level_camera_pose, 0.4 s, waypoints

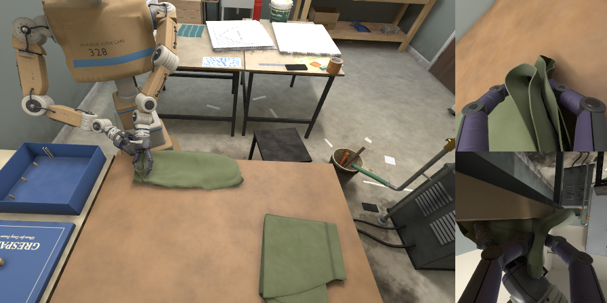R -357 801 674, 85 27 -44, 46 0 89, 0, tips 0 -1 146, 0 16 146. L -328 791 561, 9 55 -83, -83 50 25, 35, tips 0 27 146, 0 -25 146. Base. Camera 1630, 3 75 66, 100 -4 0
R411700418585527456546500589000t500500500i500500500 L418698390509555417417550525035t500500500i500500500 B500500500

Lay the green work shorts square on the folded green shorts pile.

Rt500525483i500464479 L419698389508554416418552525040t500502500i500497500
